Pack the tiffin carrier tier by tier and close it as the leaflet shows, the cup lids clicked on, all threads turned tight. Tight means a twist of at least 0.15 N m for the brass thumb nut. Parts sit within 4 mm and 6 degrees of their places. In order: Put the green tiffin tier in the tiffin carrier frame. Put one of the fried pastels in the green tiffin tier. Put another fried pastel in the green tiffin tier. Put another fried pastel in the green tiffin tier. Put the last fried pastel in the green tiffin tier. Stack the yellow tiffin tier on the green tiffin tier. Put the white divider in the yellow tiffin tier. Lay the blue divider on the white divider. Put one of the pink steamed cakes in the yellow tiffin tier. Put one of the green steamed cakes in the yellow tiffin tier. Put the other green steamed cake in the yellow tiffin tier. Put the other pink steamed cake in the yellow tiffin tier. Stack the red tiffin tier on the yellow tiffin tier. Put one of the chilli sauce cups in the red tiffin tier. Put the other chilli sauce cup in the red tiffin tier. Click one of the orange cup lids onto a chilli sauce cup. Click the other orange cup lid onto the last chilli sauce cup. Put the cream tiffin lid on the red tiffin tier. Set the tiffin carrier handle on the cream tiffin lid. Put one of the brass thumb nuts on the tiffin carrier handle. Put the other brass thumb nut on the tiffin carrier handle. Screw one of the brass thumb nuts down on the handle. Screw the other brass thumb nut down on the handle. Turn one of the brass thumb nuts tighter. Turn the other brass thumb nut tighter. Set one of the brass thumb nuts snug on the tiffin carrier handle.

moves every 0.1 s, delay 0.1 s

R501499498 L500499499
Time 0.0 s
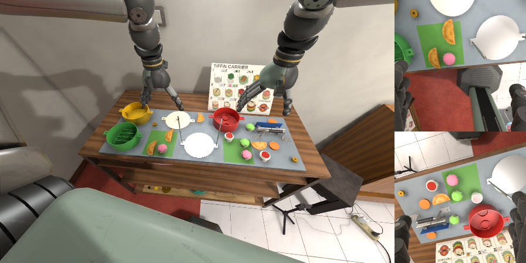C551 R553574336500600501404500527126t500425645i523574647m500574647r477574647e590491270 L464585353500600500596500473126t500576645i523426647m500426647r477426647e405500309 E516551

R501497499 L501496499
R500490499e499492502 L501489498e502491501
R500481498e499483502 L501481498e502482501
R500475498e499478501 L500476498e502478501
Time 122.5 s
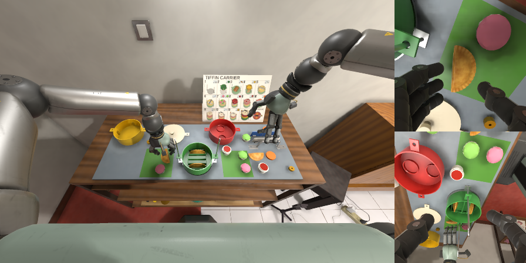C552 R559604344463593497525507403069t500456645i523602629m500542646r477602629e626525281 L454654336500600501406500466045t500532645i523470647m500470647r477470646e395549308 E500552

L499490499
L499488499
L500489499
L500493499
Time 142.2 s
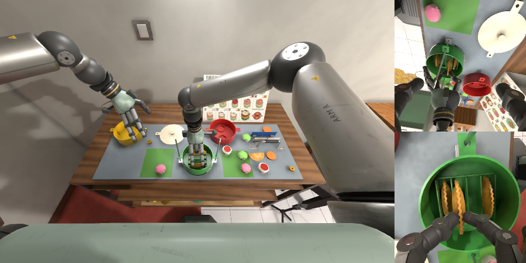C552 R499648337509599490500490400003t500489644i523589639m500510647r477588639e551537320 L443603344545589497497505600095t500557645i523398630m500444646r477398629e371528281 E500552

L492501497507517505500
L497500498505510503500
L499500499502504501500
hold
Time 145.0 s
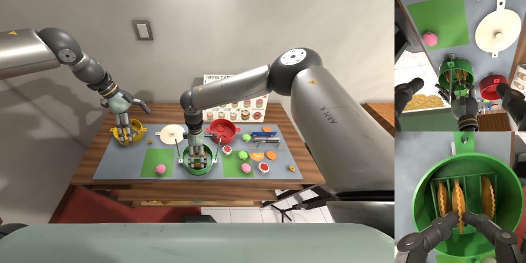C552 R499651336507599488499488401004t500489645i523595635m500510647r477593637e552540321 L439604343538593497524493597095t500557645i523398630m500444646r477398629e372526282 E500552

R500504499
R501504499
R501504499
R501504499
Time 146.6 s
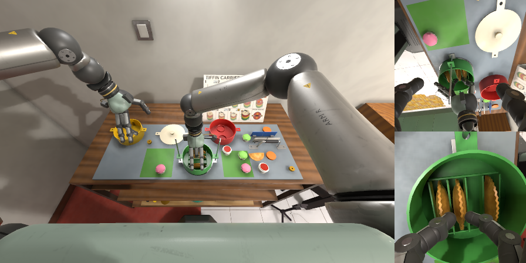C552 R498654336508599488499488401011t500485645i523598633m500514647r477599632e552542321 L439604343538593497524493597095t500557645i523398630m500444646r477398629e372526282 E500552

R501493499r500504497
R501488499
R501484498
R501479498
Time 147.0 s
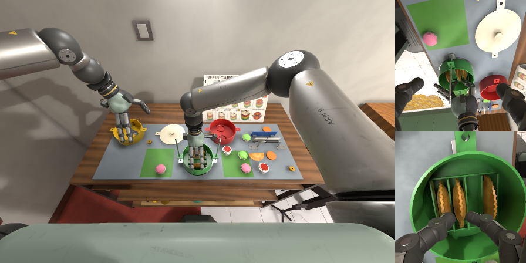C552 R498651336507599489499489401013t500484645i523598633m500515647r477601631e552540321 L439604343538593497524494597095t500557645i523398630m500444646r477398629e372526282 E500552

R502474499
R501476499
R501482499
R501489499
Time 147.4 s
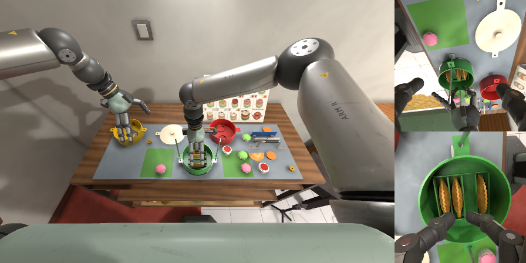C552 R498642336507599489499489401013t500484645i523598633m500515647r477602629e554535320 L439604343538593497524493597095t500557645i523398630m500444646r477398629e372526282 E500552

R501495499
hold
hold
R501493499t500496500m500503500
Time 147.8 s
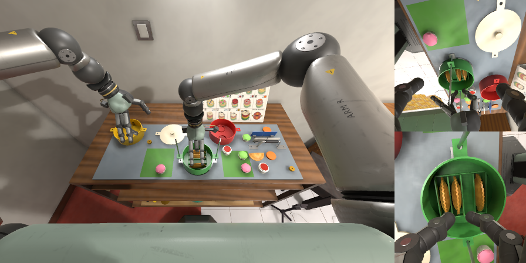C552 R499639335507599488499488401013t500484645i523598633m500515647r477602629e555533319 L439604343538593497524493597095t500557645i523398630m500444646r477398629e372526282 E500552

R501485499t500493500m500507500
R501472499t500490500m500510500
R502461499t500488500m500511500e503475493
R503450499t500488500m500512500e504468490
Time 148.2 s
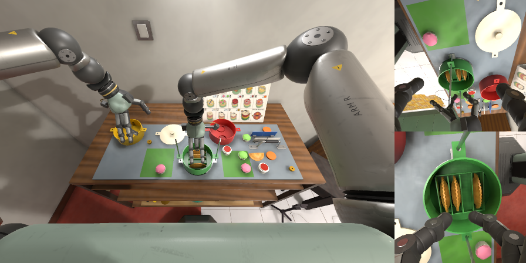C552 R499633335507599488499488401024t500479645i523598633m500520647r477602629e556529318 L439604343538593497524494597095t500557645i523398630m500444646r477398629e372526282 E500552

R509445499500502500500t500487500m500512500e507458484
R526455499501509500500t500487500m500512500e523464484
R544469500503515500500t500490500m500510500
R557485500503519500500t500493500m500506500
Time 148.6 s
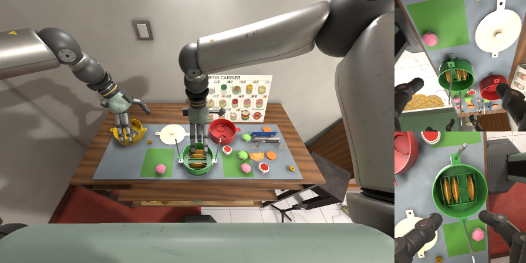C552 R503612336507599489493490401051t500465645i523598633m500534647r477602629e563513313 L440604343538592497524493597095t500557645i523398630m500444646r477398629e373526282 E500552

R561495500503521500500
R562501501504521500500
R560505500504521500500e552506481
R553517499503519500500e543512484
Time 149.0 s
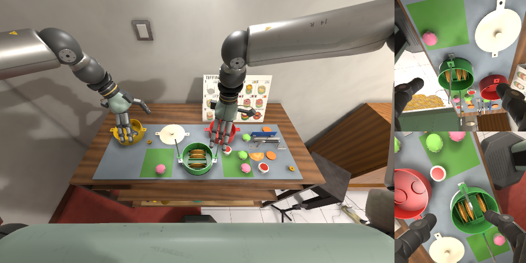C552 R528608337503600493464495407063t500459645i523598633m500539647r477602629e587513306 L439604343538593497524494597095t500557645i523398630m500444646r477398629e372526282 E500552

R545531499503516500500e536521489
R536545499502513500500e529532497
R528553500502510501500
R525556500502508501500
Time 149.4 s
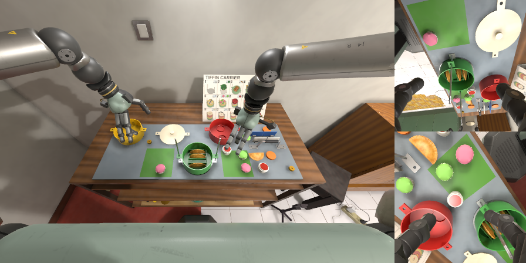C552 R548621337501600497442498419064t500459645i523598633m500540647r477602629e605521302 L439604343538593497524493597095t500557645i523398630m500444646r477398629e372526282 E500552

R523554499502508500500
R520547498502507500500
R517539498501506501500
R512528499501504501500
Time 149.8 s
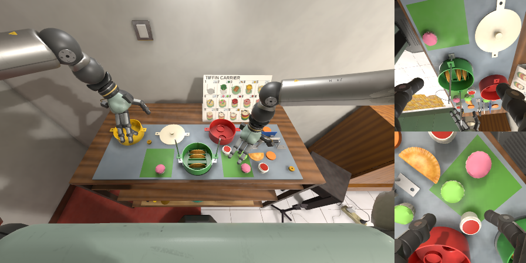C552 R558644337500600499433499426064t500459645i523598633m500540647r477602629e611536301 L439604343538593497524494597095t500557645i523398630m500444646r477398629e372526282 E500552

R507516500501503500500
R503506499 L500499499
hold
hold
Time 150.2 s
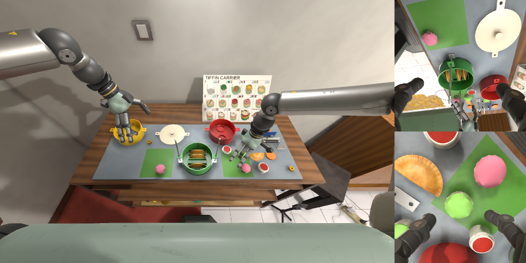C552 R562653337500600499429500429064t500459645i523598633m500540647r477602629e613541301 L439604343538593497524494597095t500557645i523398630m500444646r477398629e372526282 E500552

R500499499
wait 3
R499500499
hold
hold
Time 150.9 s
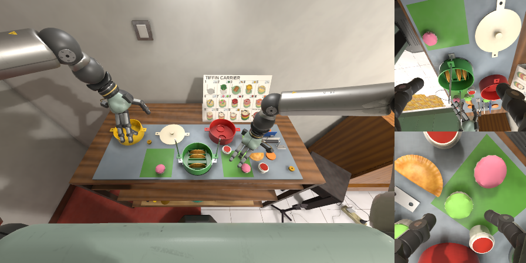C552 R562653337500600500429500429064t500459645i523598633m500540647r477602629e613541301 L439604343538593497524494597095t500557645i523398630m500444646r477398629e372526282 E500552

hold
R500504501e499508502
R499511502e497514504
R500518501e497519504
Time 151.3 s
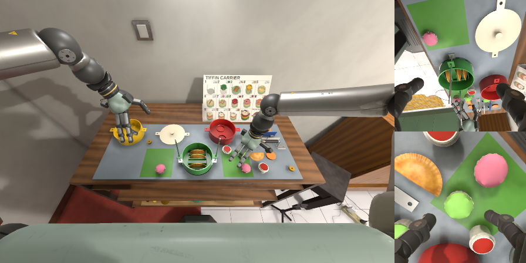C552 R562655338500600500429500429064t500459645i523598633m500540647r477602629e613542301 L439604343538593497524493597095t500557645i523398630m500444646r477398629e372526282 E500552

R499521500e497519504
R500519499
R500513499
R500507499
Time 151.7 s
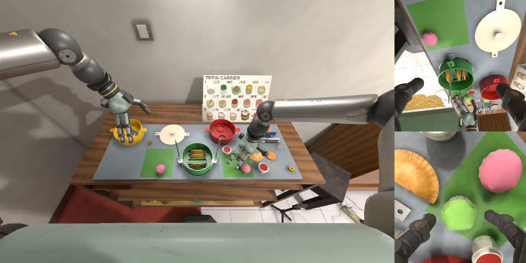C552 R561664338500600499429499429064t500459645i523598633m500540647r477602629e612550302 L439605343538593497524494597095t500557645i523398630m500444646r477398629e372526282 E500552

R500501499
hold
R500499499500500499500
hold
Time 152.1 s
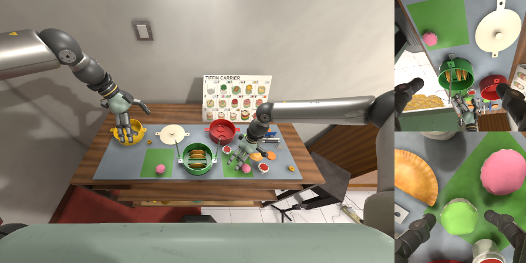C552 R561665338500600500429500429064t500459645i523598633m500540647r477602629e611551303 L439605343538593497524494597095t500557645i523398630m500444646r477398629e372526282 E500552

hold
Rt500502500i500504496m500498500
Rt500505500m500495500
hold
Rt500505500m500495500
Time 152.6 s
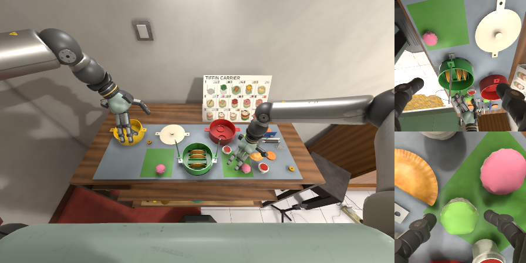C552 R561665338501600499429500429061t500460645i523598633m500538647r477602629e611551303 L439605343538593497524494597095t500557645i523398630m500444646r477398629e372526282 E500552

Rt500505500m500495500
Rt500505500m500495500
Rt500505500m500495500
Rt500505500m500495500
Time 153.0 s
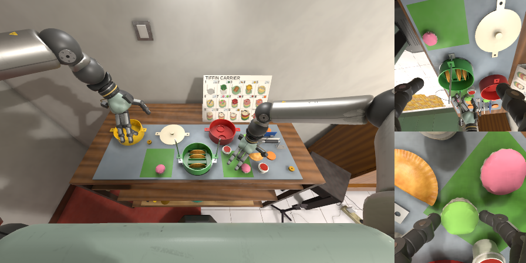C552 R561665338501600499429500429048t500466645i523598633m500531647r477602629e611551303 L439605343538593497524494597095t500557645i523398630m500444646r477398629e372526282 E500552

Rt500501499m500497499
Rt500504499i500503498m500492498r500497502
Ri500499500r500494505
Rt500505499i500498502r500494505
Ri500496503r500494505
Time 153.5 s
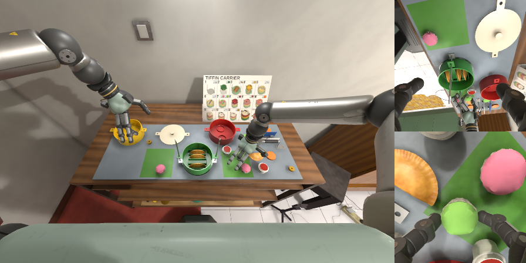C552 R561665338501600499429500429045t500467645i523598633m500529646r477599632e611551303 L439605343538593497524494597095t500557645i523398630m500444646r477398629e372526282 E500552

Rt500505499i500494505r500494505
Ri500495504r500494504
R501498499
R501493499i500500499r500499500
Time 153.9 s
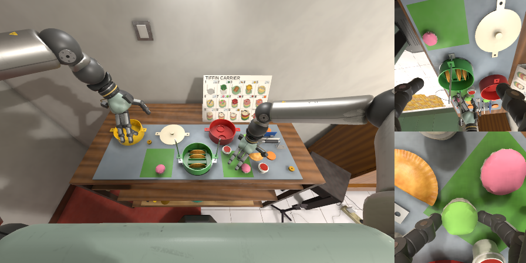C552 R561665338501600499429500429044t500468645i523593637m500529646r477591638e611551303 L439605343538593497524494597095t500557645i523398630m500444646r477398629e372526282 E500552

R498488498r500497501
R489487494r500496502
R481491490500500501500
R482499491
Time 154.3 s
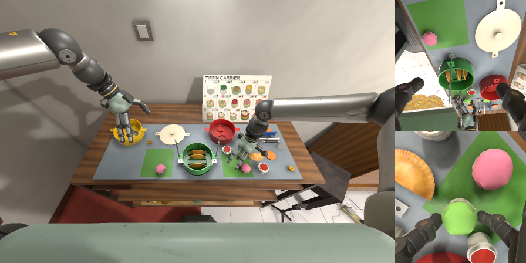C552 R558661337501600500429500429043t500468645i523589640m500529646r477588640e611549303 L439604343538593497524494597095t500557645i523398630m500444646r477398629e372526282 E500552

R489507494
R496510497
R499510498
R501506499
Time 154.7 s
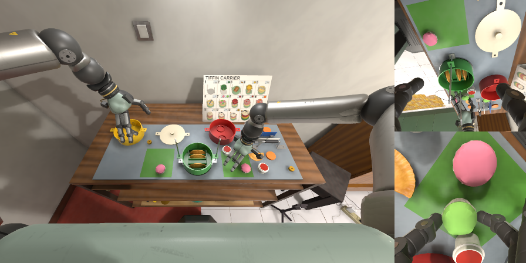C552 R554664335500600499429500429043t500468645i523589640m500528646r477587640e609551305 L439605343538593497524494597095t500557645i523398630m500444646r477398629e372526282 E500552

hold
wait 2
Rt500502500i500503498m500497500
Rt500499500i500501500m500501500
hold
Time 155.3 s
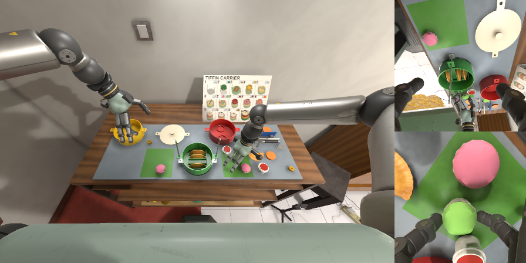C552 R554665335500600499429500429043t500468645i523589640m500528646r477587640e608552305 L439605343538593497524493597095t500557645i523398630m500444646r477398629e372526282 E500552

Rt500499500m500501500
Rt500499500i500499500m500501500
Rt500498500i500500501m500501500
Rt500495500i500501499m500505500r500501499
Rt500494500i500507495m500507500r500508495
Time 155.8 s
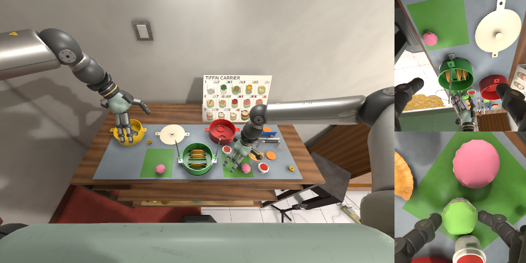C552 R554665335500600499429500429046t500467645i523589640m500530646r477587640e608552305 L439605343538593497524494597095t500557645i523398630m500444646r477398629e372526282 E500552

Ri500509493r500512492
Rr500512492
Ri500507495r500508494
Rr500505496
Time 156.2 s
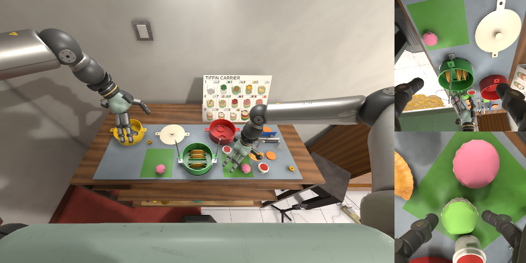C552 R554665335500600499429500429057t500462645i523594636m500536646r477597634e608552305 L439605343538593497524494597095t500557645i523398630m500444646r477398629e372526282 E500552

R500498499i500504497
R500493499i500505495r500502498
R501488499
R501484500i500504496e499488500
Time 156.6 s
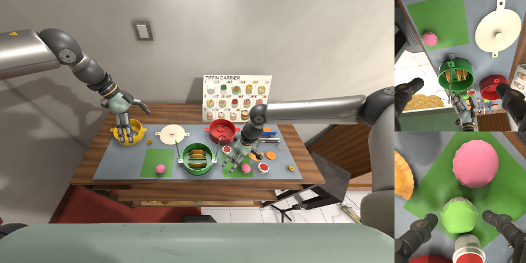C552 R554663335500600499429499429058t500461645i523599632m500537646r477602630e609551305 L439605343538593497524494597095t500557645i523398630m500444646r477398629e372526282 E500552

R500483499i500502498e499488500
R500485499
R500490499
Ri500505496
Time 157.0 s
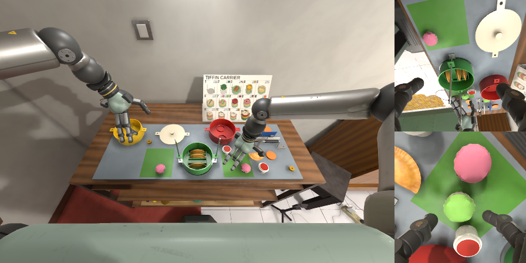C552 R554656335500600500429500429058t500461645i523598633m500537646r477602629e610546304 L439604343538593497524494597095t500557645i523398630m500444646r477398629e372526282 E500552

hold
hold
R501493499t500499500m500502500
R501484499i500502498
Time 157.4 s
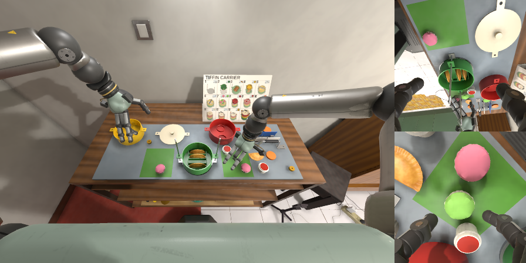C552 R554655335500600499429500429058t500461645i523601631m500537646r477602629e610546304 L439604343538593497524494597095t500557645i523398630m500444646r477398629e372526282 E500552

R501470499500499500500
R504460499500496500500
R516459500500486500500i500502498
R529465501500475500500
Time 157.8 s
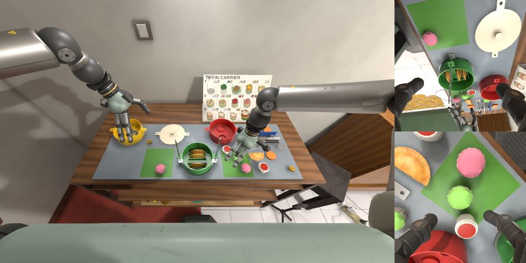C552 R555644335500600500431499427061t500460645i523601631m500538646r477602629e612540301 L439604343538593497524494597095t500557645i523398630m500444646r477398629e372526282 E500552

R536477502501467500500i500503497e519484478
R539491502501465500500
R540498503500464500500
R539500503500464500500
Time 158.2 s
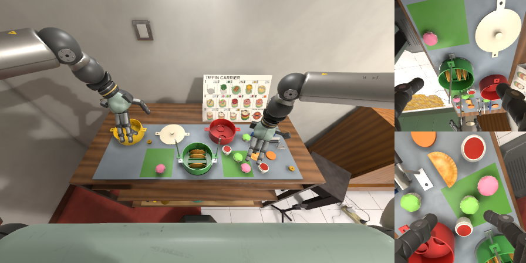C552 R569634336500600500469500405061t500460645i523601631m500539646r477602629e621534292 L439604343538593497524493597095t500557645i523398630m500444646r477398629e372526282 E500552

R539500502501463500500
R539499502501464500500e512498483
R539500502501464500500
R538504502501464500500
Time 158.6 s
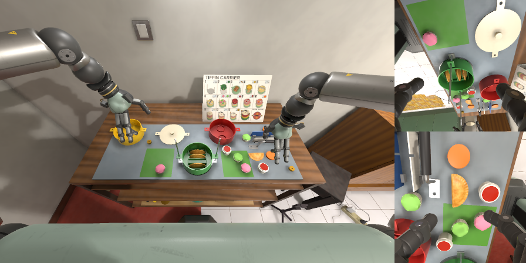C552 R586634337499600500523500403061t500460645i523601631m500539646r477602629e628534283 L439604343538593497524494597095t500557645i523398630m500444646r477398629e372526282 E500552

R536518502501466499500e508514492
R531532502501470499500e506523497
R519541501500482500500e502527504
R507542500500493500500e500527506
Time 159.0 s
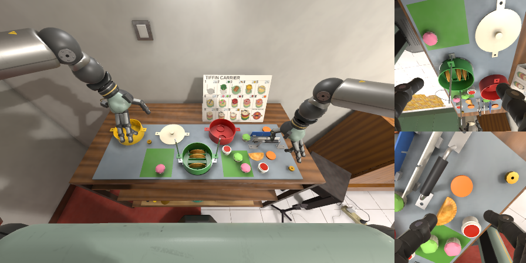C552 R601641339500600500566500425061t500460645i523601631m500539646r477602629e632539279 L439604344538593497524493597095t500557645i523398630m500444646r477398629e372526282 E500552

R500532498e499520506
R498518498501500499500
R499507499
hold
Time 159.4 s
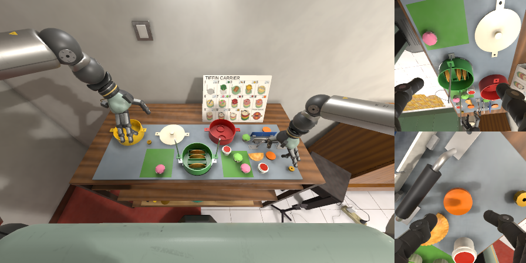C552 R603656339500600500571500429061t500460645i523601631m500539646r477602629e631549280 L439605343538593497524493597095t500557645i523398630m500444646r477398629e371526282 E500552

hold
hold
hold
R499502499
R499504499
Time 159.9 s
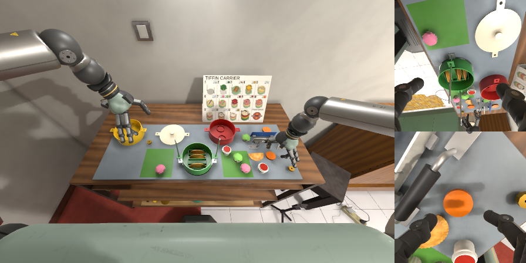C552 R603657339500600500571500429061t500460645i523601631m500539646r477602629e631549280 L439605343538593497524494597095t500557645i523398630m500444646r477398629e371526282 E500552

R499505499
R499504500
R499505500
R500505499
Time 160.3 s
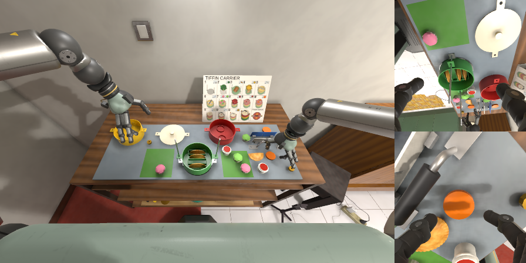C552 R603660339500600500571500429061t500460645i523601631m500539646r477602629e631550281 L439605343538593497524494597095t500557645i523398630m500444646r477398629e372526282 E500552

R500505499
R500504499
R499504499
R499505499
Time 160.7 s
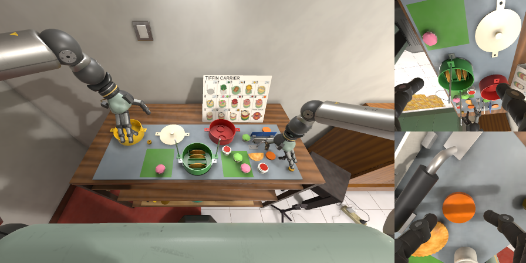C552 R603662339500600500571500429061t500460645i523601631m500539646r477602629e630551282 L439605343538593497524494597095t500557645i523398630m500444646r477398629e371526282 E500552

R499505499
R499505499
R500504499
R500504499
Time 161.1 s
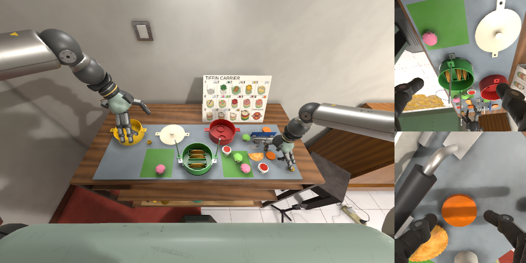C552 R603665339500600500571500429061t500460645i523601631m500539646r477602629e630552283 L439605343538593497524494597095t500557645i523398630m500444646r477398629e372526282 E500552

R500505499
R499505499
R499505499e499508501
R500504499
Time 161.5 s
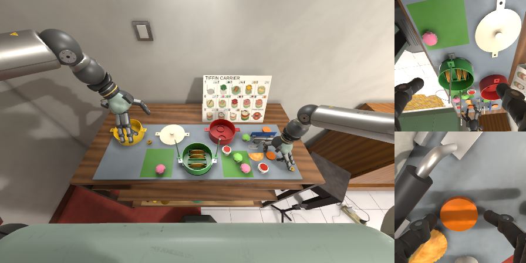C552 R603667339500600500571500429061t500460645i523601631m500539646r477602629e629553284 L439605343538593497524494597095t500557645i523398630m500444646r477398629e372526282 E500552

R500503499
R500499499 L500500499
R500499499
hold
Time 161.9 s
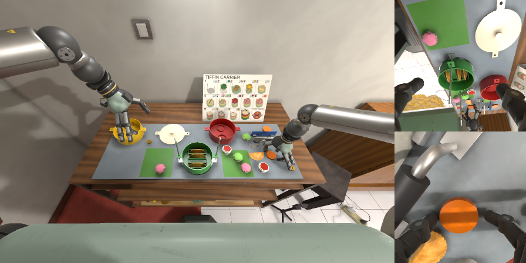C552 R603666339500600500571500429061t500460645i523601631m500539646r477602629e629553283 L439604343538593497524494597095t500557645i523398630m500444646r477398629e372526282 E500552

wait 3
Rt500502500i500502498m500498500
Rt500505500m500495500
hold
Rt500505500m500495500
Rt500505500m500495500
Rt500505500m500495500
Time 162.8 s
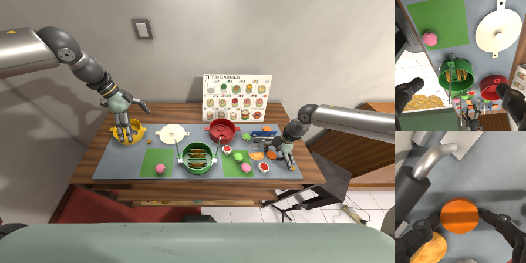C552 R603666339500600500571500429053t500464645i523600632m500535646r477602629e629553283 L439604343538593497524494597095t500557645i523398630m500444646r477398629e372526282 E500552

Rt500505500m500495500
Rt500501500m500498500
Rt500503499i500500499m500493499r500497503
Ri500498502r500495504
Rt500504499i500497503m500492499r500494505
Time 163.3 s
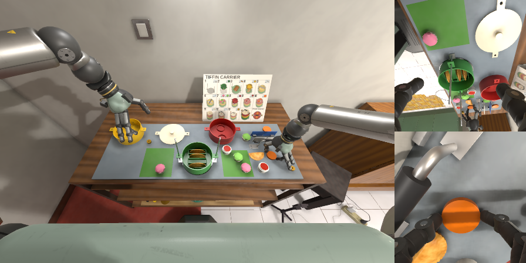C552 R603666339500600500571500429048t500467645i523598633m500533646r477601630e629553283 L439604343538593497524494597095t500557645i523398630m500444646r477398629e372526282 E500552

Ri500497502m500493499r500494505
Rr500494505
Ri500497502r500493505
Ri500495503
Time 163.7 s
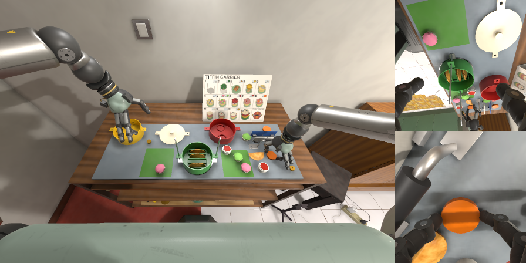C552 R603666339500600500571500429048t500467645i523594636m500532646r477594636e629553283 L439604343538593497524494597095t500557645i523398630m500444646r477398629e372526282 E500552

R500499499
R500494499i500495503r500496502
R499489497i500496502
R498487485
